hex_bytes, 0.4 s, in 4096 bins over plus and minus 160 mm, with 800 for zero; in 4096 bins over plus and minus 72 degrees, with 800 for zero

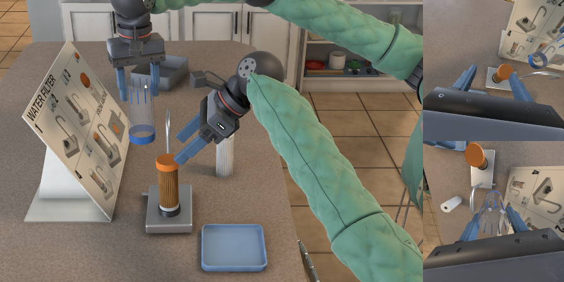R -151 522 1065, 0 100 0, -93 0 -36, 58. L -53 563 912, -69 73 0, 0 0 100, 72. Camera 781, 0 52 86, 100 -1 0

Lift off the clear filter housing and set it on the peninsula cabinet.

46364EAB77FC7FF8AE8F27AC9C580F7EF801815587
